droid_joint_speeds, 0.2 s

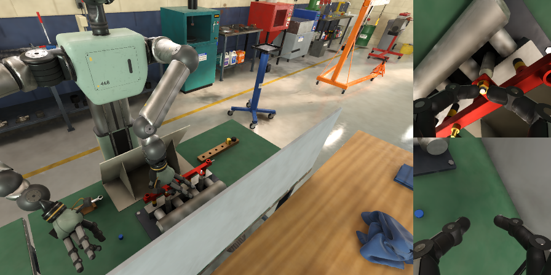R joints 81 76 -117 109 -8 -7 125, 578 -315 141, 64 39 -66, 77 -37 51, 30, tips 0 -25 144, 23 102 129, 0 23 146, -23 101 131. L joints 103 -9 -128 78 -58 14 -139, 548 -40 140, 9 9 -99, -72 -68 -13, 8, tips 0 15 128, 23 -104 128, 0 -11 130, -23 -103 128. Torso joints 871. Base. Camera 1021 -284 833, -58 54 -61, 65 76 5

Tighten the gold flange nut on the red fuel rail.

[0.00, 0.00, 0.00, 0.00, 0.00, 0.00, 0.00, 0.76, 0.000, 0.000, 0.000, 0.000, 0.000, 0.000, 0.000, 0.000, 0.000, 0.000, 0.000, 0.000, 0.02, 0.01, -0.02, 0.04, 0.05, -0.01, -0.15, 1.00, 0.000, 0.000, 0.000, 0.000, 0.000, 0.000, 0.000, 0.000, 0.000, 0.000, 0.000, 0.000, 0.000, 0.000, 0.000, 0.00]
